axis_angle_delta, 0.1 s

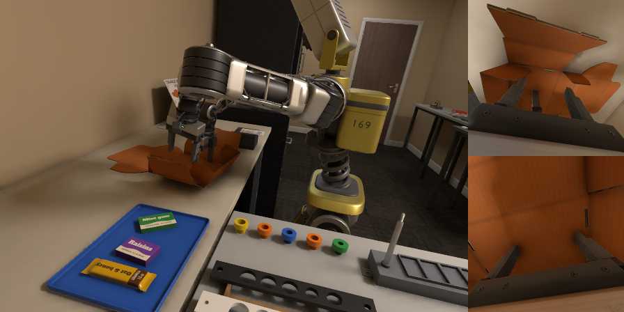R 439 28 875, 1 0 -100, -2 -100 0, 109. L 442 181 966, 19 -14 -97, 98 -1 19, 76. Base. Camera 7 909 1277, 31 -89 -34, -93 -36 9

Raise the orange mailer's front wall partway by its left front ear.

right position: -0.1 -0.3 -1.8; rotation: -0.97 0.21 0.15 1.8; gripper: 11.0
left position: 3.6 0.2 1.8; rotation: 0.04 1.00 0.00 6.1; gripper: 8.9
base: 0.0 0.0 0.0
